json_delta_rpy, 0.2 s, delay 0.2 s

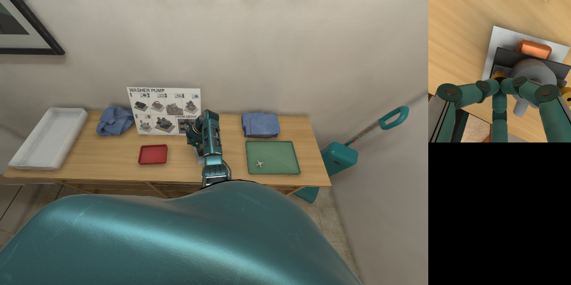R 441 283 118, 2 0 -100, 49 -87 1, 4, tips 0 -10 151, 9 5 151, -9 5 151. Base. Camera 87 25 885, 46 21 -86, 41 -91 0

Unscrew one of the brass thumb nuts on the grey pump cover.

{"arm": {"position": {"x": -0.4, "y": 0.5, "z": 9.6}, "rotation": {"roll": 0.0, "pitch": 0.0, "yaw": -4.2}, "grip": 0.15, "thumb": {"thumb_x": 0.0, "thumb_y": -1.1, "thumb_z": 0.6}, "index": {"index_x": 1.2, "index_y": 1.1, "index_z": 0.2}, "middle": {"middle_x": -1.1, "middle_y": 0.5, "middle_z": 0.1}}}
